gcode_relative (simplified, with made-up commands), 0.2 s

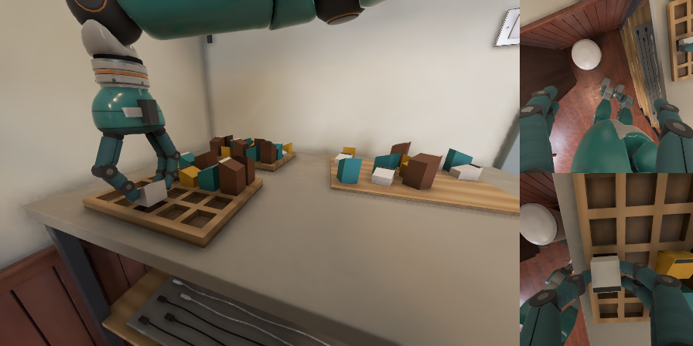R 504 12 858, 0 1 -100, 67 -74 -1, 33, tips 0 -26 145, 12 24 146, -12 25 146. L 300 220 1074, 1 0 -100, 38 -93 0, 126, tips 0 75 145, 12 -74 147, -12 -74 147. Base. Head -26 20. Camera 183 -41 977, 85 -41 -34, -44 -90 0

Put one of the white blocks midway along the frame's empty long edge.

T1 G91 G1 X0.1 Y-0.1 Z-5.5 A0.0 B0.0 C-0.5 S18.5
